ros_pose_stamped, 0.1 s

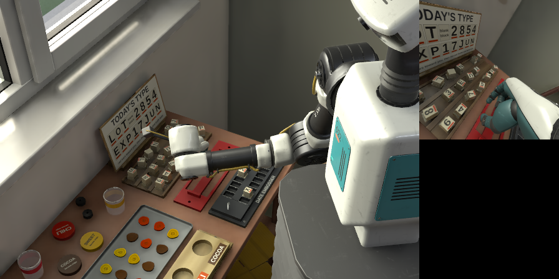R 319 -494 72, 12 -5 -99, -38 -92 0, 13, tips 15 27 124, 15 67 126, 6 43 74, -10 40 66, -21 39 59. Base. Camera 376 746 1275, -8 -74 -67, -99 11 -1
pose: {position: {x: 0.3194, y: -0.4937, z: 0.0723}, orientation: {x: 0.979, y: -0.195, z: 0.062, w: 0.015}}
gripper: {position: 0.0130}
thumb: {thumb_x: 0.0145, thumb_y: 0.0270, thumb_z: 0.1241}
index: {index_x: 0.0152, index_y: 0.0668, index_z: 0.1257}
middle: {middle_x: 0.0063, middle_y: 0.0432, middle_z: 0.0738}
ring: {ring_x: -0.0100, ring_y: 0.0401, ring_z: 0.0658}
little: {little_x: -0.0213, little_y: 0.0391, little_z: 0.0594}
base: {forward: 0.0000, left: 0.0000, turn_left: 0.000}

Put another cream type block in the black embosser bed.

pose: {position: {x: 0.3653, y: -0.5188, z: 0.0724}, orientation: {x: 0.984, y: -0.164, z: 0.067, w: 0.012}}
gripper: {position: 0.0129}
thumb: {thumb_x: 0.0146, thumb_y: 0.0268, thumb_z: 0.1241}
index: {index_x: 0.0146, index_y: 0.0656, index_z: 0.1256}
middle: {middle_x: 0.0063, middle_y: 0.0437, middle_z: 0.0732}
ring: {ring_x: -0.0100, ring_y: 0.0401, ring_z: 0.0654}
little: {little_x: -0.0215, little_y: 0.0392, little_z: 0.0591}
